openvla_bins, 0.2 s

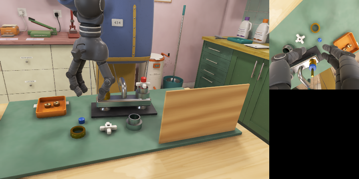R -141 5 638, -8 90 42, -93 -22 30, 51, tips 0 -38 176, 15 36 178, -15 36 178. Base. Camera 410, 6 -91 -41

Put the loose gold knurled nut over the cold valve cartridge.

116 157 114 129 111 119 86 128 128 128 128 128 128 128 128 128 128 128 128
